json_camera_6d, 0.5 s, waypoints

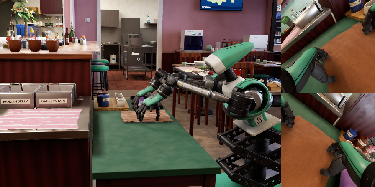R 15 90 1805, -2 99 10, -99 -1 -14, 69, tips 15 4 125, 21 86 125, 4 89 125, -12 87 122, -27 82 111. L 39 125 1620, -6 97 24, 99 2 15, 69, tips 14 -2 124, 21 -85 125, 4 -87 125, -13 -87 122, -27 -86 109. Base. Camera 432, 2 -98 -18
{"right": {"position": [0.015, 0.090, 1.805], "rotation": [0.134, 0.104, -0.986, -0.991, -0.009, -0.136], "gripper": 0.069, "thumb": [0.015, 0.004, 0.125], "index": [0.021, 0.086, 0.125], "middle": [0.004, 0.089, 0.125], "ring": [-0.012, 0.087, 0.122], "little": [-0.027, 0.082, 0.111]}, "left": {"position": [0.039, 0.125, 1.620], "rotation": [-0.139, -0.246, 0.959, 0.988, 0.025, 0.149], "gripper": 0.069, "thumb": [0.014, -0.002, 0.124], "index": [0.021, -0.085, 0.125], "middle": [0.004, -0.087, 0.125], "ring": [-0.013, -0.087, 0.122], "little": [-0.027, -0.086, 0.109]}, "base": [0.000, 0.000, 0.000]}

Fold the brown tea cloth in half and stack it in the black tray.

{"right": {"position": [0.014, 0.092, 1.805], "rotation": [0.134, 0.104, -0.986, -0.991, -0.006, -0.135], "gripper": 0.046, "thumb": [0.015, 0.010, 0.125], "index": [0.021, 0.077, 0.125], "middle": [0.004, 0.084, 0.125], "ring": [-0.012, 0.077, 0.122], "little": [-0.028, 0.090, 0.109]}, "left": {"position": [0.037, 0.129, 1.621], "rotation": [-0.139, -0.246, 0.959, 0.989, 0.022, 0.149], "gripper": 0.047, "thumb": [0.015, -0.005, 0.125], "index": [0.021, -0.075, 0.125], "middle": [0.004, -0.079, 0.126], "ring": [-0.013, -0.077, 0.122], "little": [-0.027, -0.077, 0.109]}, "base": [0.000, 0.000, 0.000]}
